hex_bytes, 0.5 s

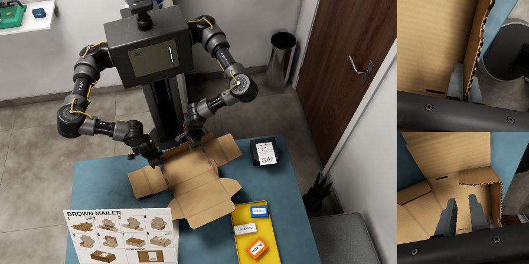R -277 1372 710, 19 98 8, -41 0 91, 20. L -143 1469 844, -16 98 -7, -40 0 92, 3. Base. Camera 1489, -6 84 53, 100 7 0

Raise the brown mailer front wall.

4DB75F9B7804890800BA2800800800800800800FEC800800800
